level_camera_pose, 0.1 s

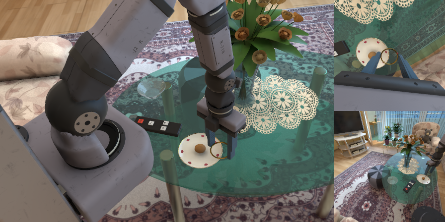R 68 772 578, 1 100 0, 70 -1 -71, 62. Camera 1355, -9 72 69, 99 12 0
R517693394501600500570499429062

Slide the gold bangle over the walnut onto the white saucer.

R506694400501600501570500429059
